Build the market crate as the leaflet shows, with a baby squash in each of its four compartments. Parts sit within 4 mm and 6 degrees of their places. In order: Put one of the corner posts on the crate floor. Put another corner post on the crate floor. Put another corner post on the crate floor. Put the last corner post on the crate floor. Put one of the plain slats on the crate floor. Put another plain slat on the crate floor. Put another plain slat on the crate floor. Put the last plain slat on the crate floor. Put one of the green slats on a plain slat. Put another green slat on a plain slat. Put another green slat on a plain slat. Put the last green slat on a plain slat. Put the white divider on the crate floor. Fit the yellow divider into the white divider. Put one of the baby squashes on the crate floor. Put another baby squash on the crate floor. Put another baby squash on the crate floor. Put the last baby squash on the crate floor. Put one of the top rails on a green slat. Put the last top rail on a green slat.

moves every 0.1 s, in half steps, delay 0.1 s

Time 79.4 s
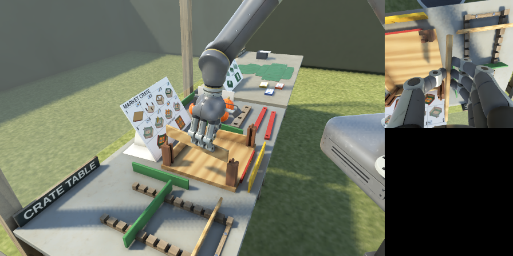C530 R516612425491600496449492414004t500484675i530511678m500511678r470511678e586470408

R518526554500484500500
R508526525
R502516508503500501500
R500504500503500501500
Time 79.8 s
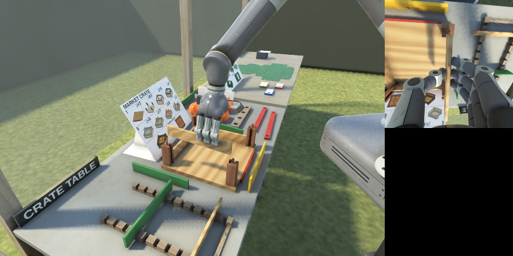C530 R518617432491600496455492411004t500484675i530511678m500511678r470511678e587474414

R501500497
hold
hold
hold
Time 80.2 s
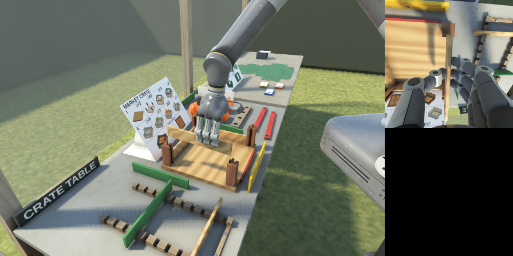C530 R518617432492600496455493411004t500484675i530511678m500511678r470511678e586474414

R498504501496500502500
R495512503494498505500
R496518502
R500522500498500501500
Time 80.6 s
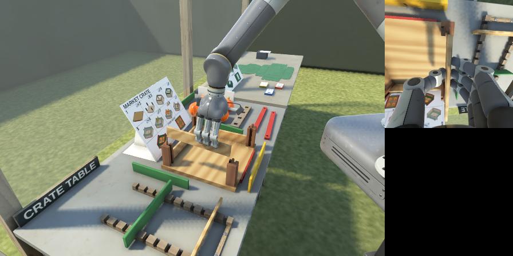C530 R518620433490599493456489411004t500484675i530511678m500511678r470511678e587476417

R501528497
R502532499
R506528499
R510520497
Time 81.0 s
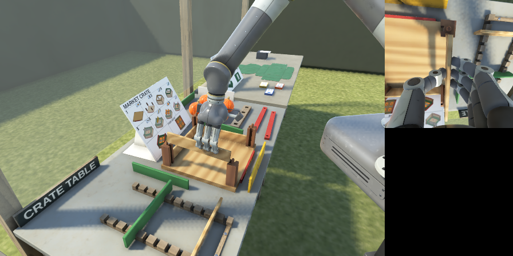C530 R518626432490599493456489411004t500484675i530511678m500511678r470511678e584480420

R508518494
R503520496
R500518500
R499512503
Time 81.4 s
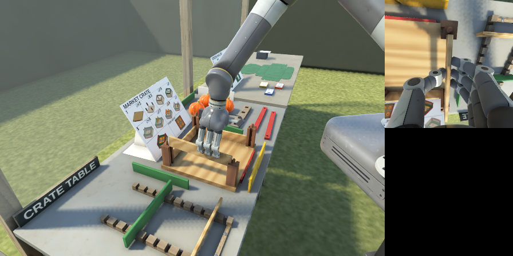C530 R519630432490599493456489411004t500484675i530511678m500511678r470511678e583482421

R498506501
hold
hold
hold
R500516500498500496500
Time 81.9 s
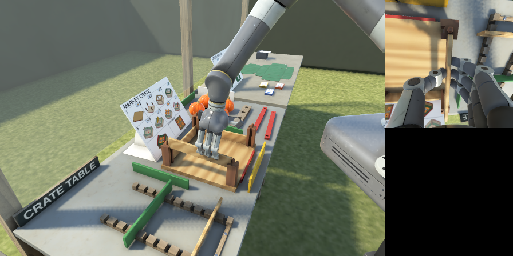C530 R519631432490599493456489411004t500484675i530511678m500511678r470511678e582483421

R498536501496500493500
R497560504496500493500
R497574504
R498566501499500498500
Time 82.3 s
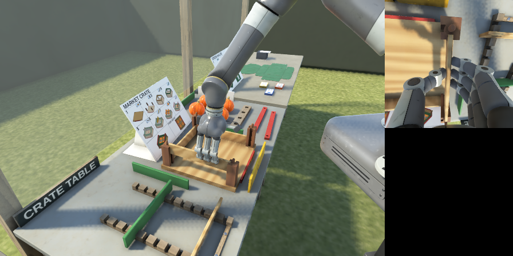C530 R518641432494599491456489411004t500484675i530511678m500511678r470511678e576493425

R498550501
R500530500
R500512500501500502500
Rt500525487i500483492r500484493
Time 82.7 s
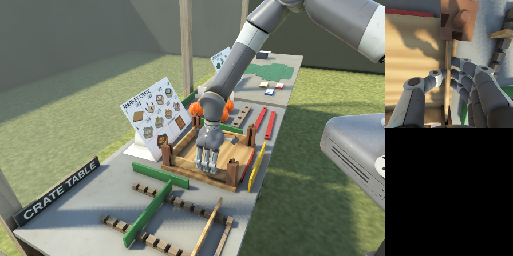C530 R518651432495599490456489411004t500484675i530511678m500511678r470511678e573499426

hold
R500500500
hold
Rt500519491i500488495m500490496r500488495
Rt500507498i500496499m500497499r500496499
R500494500t500499500i500501500m500501500r500501500
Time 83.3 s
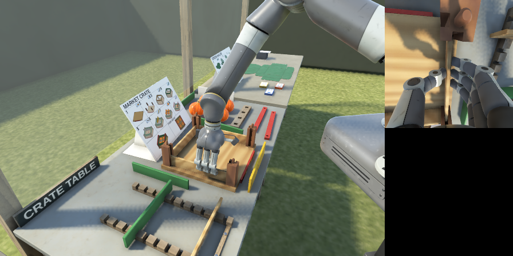C530 R518651432495599490455489411004t500484675i530511678m500511678r470512678e573499426

R500480500t500498500i500502500m500502500r500502500
R501464497t500497500i500503500m500503500r500503500e509470487
R497440481500502500500t500496500i500504500m500504500r500504500
R492424457500508500500t500488500i500513500m500512500r500512500
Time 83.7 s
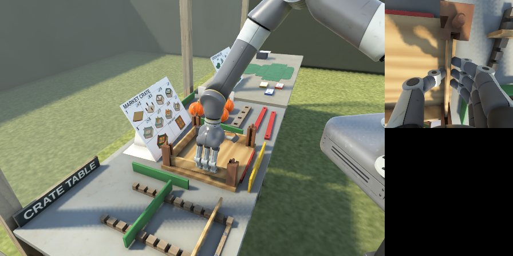C530 R518645432494599490455489411010t500481676i530514678m500514678r470514678e575492423

R487444424500532500500t500491500m500512500
R481474398499556498500r500509500
R479492390501566497500
R478496393501568497500
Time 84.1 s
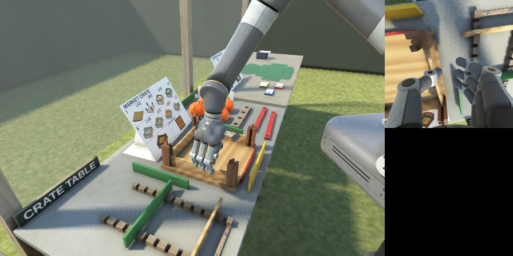C530 R515635414492599492431489429030t500472676i530525678m500526678r470525678e570481406

R481498398501568497500
R484500403501566497500
R482500404500564500500
R482500404500564500500
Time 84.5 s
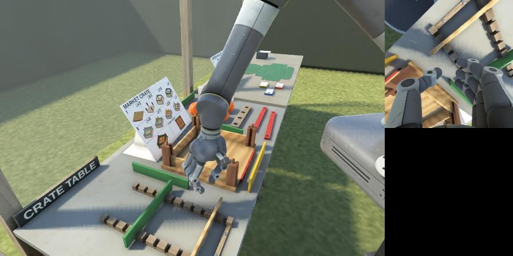C530 R511635391491600498404491472032t500472676i530526678m500527678r470526678e561478382

R484500403499564498500
R482500404501564497500
R482504404501562497500e487512379
R482518404500552500500e488524390
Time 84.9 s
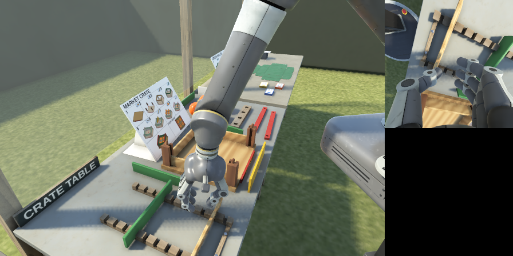C530 R507635370492600502403492522032t500472676i530526678m500527678r470526678e558479357

R483532410500538500500e484534408
R490542443500520500500
R496544478
R501530497
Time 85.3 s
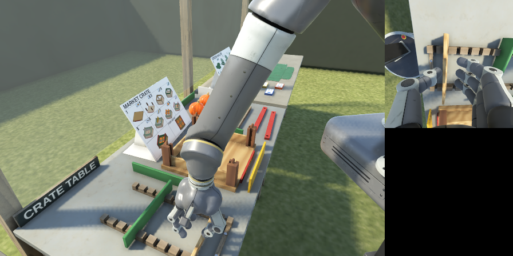C530 R504643354493600504411492544032t500472676i530526678m500527678r470526678e553487343

R501512502
hold
hold
hold
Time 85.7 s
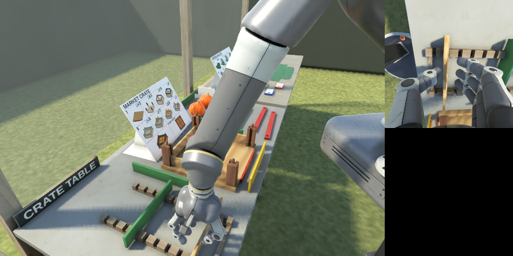C530 R504646354493600504411492544032t500472676i530526678m500527678r470526678e553488344

hold
hold
R506512495499500498500t500505500i500495500m500495500r500495500
R511526490498500496500
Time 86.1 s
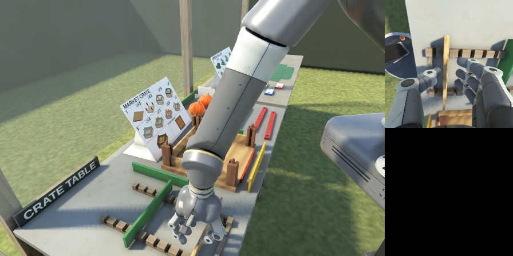C530 R505647354494600503410493544031t500472676i530526678m500526678r470526678e552489344

R507538492t500505500i500495500m500495500r500495500
R503542496t500505500i500495500m500495500r500495500
R502528499t500505500i500495500m500495500r500495500
R501510502t500505500i500495500m500495500r500495500
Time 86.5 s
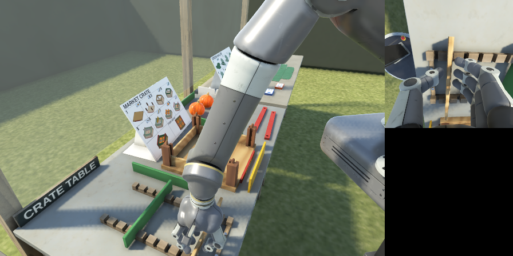C530 R506654353495600503410494544018t500478676i530519678m500520678r470519678e548495344

Rt500505500i500495500m500495500r500494500
R502500499t500505500i500495500m500495500r500494500
Rt500505500i500495500m500495500r500494500
Rt500505500i500499500m500495500r500500499
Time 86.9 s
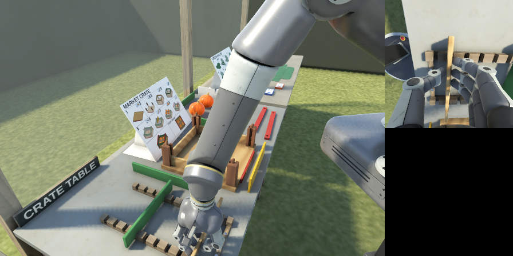C530 R505655353495600503410494544008t500483676i530515679m500515678r470514679e548495345

Rt500505498i500496499m500497499r500496498
Rt500515493i500491496m500492496r500490496
Rt500524487i500485494m500486494r500484494
Rt500526486i500484493m500485493r500483493
R502496499i500484493m500484493
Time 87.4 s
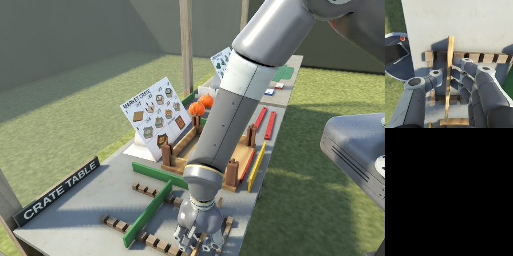C530 R505655353494600503410494544004t500486675i530514678m500514678r470514678e548495344

R502480499
R502456499
R503426501
R504402507
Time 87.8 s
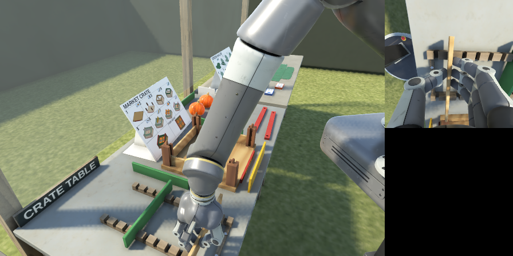C530 R506645353494600503410494544004t500486675i530514678m500514678r470514678e553488344

R501382520
R503378538
R505390564501500497500
R507410590
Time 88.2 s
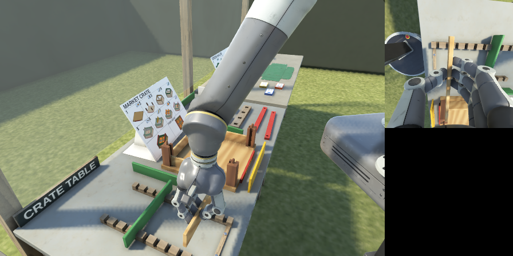C530 R506620361494600503410493544004t500487675i530514678m500514678r470514678e567471349

R509442614503502496500e528472544
R512472628504502498500e509490549
R520490631504500498500e500496558
R529496631e501498562
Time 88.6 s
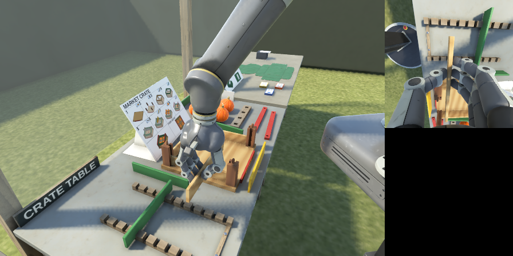C530 R509612388495600505411494544004t500487675i530514678m500514678r470514678e571467361

R544498625502500499500
R558500618504500500500
R571500612
R582498602
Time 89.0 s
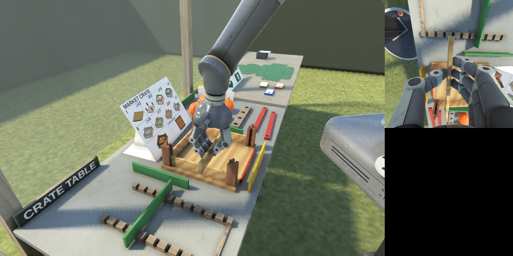C530 R521612415495600506410493544004t500487675i530514678m500514678r470514678e574465375

R592500595504502498500
R594500587
R591504580
R583510573502500499500
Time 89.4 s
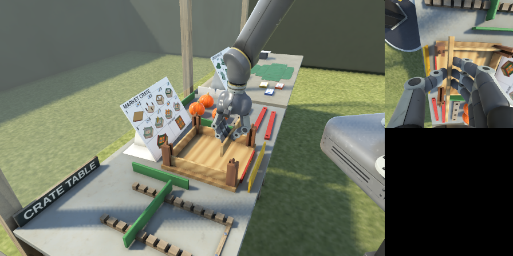C530 R541612435496600507411493545004t500487675i530514678m500514678r470514678e582463387

R557522552
R531528527
R511522508
R503510501
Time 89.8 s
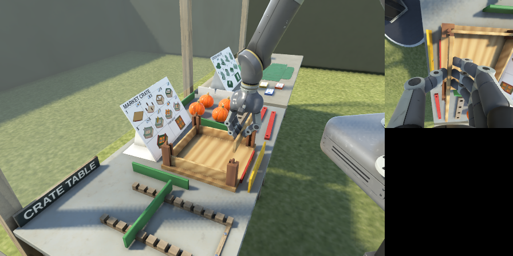C530 R549617443496600508411493544004t500487675i530514678m500514678r470514678e583465395

R500502500
Rt500523488i500484493r500483493
hold
hold
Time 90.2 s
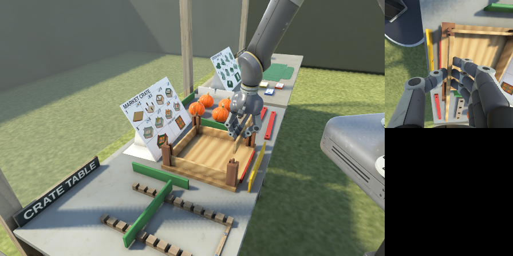C530 R549618443496600508411493544004t500486675i530513678m500514678r470513678e583465395

R502506499504500500500
R501514497507498501500
R501520497
R500524500
